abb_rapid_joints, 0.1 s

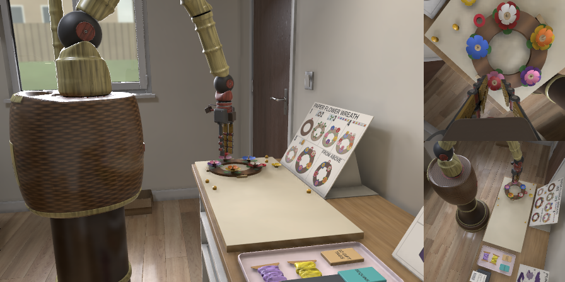R joints -11 35 42 81 0 21 67, 571 109 78, 0 0 -100, -83 -56 0, 32. Torso joints 406. Base. Camera -34 -1180 445, 38 90 -22, 92 -39 -2
MoveAbsJ [-11.3,35.0,42.4,81.3,0.1,20.8,67.3], vmax, fine, tool0;
g_MoveTo 32.5;
Set_torso [406.3];
Set_base [0.0,0.0,0.0];

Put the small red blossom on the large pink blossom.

MoveAbsJ [-11.4,35.9,42.5,80.7,0.0,20.4,67.4], vmax, fine, tool0;
g_MoveTo 31.9;
Set_base [-0.1,-0.2,0.0];
